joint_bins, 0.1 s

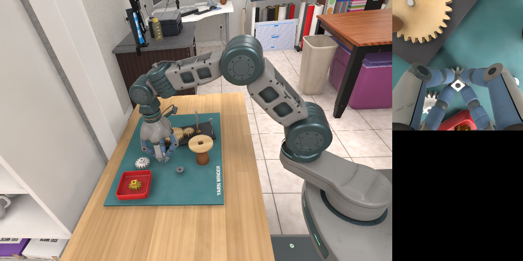R joints 45 -36 34 80 0 66 -108, 624 -193 44, 0 0 -100, -14 99 0, 21, tips 0 -20 157, 20 0 157, 0 20 158, -20 0 157. Torso joints 560. Base. Camera 414 386 607, 10 -78 -62, -99 -5 -10

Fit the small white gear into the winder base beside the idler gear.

130 130 122 126 128 136 122 9 128 128 128 128 128 128 128 128 128 128 128 128 128 128 128 128
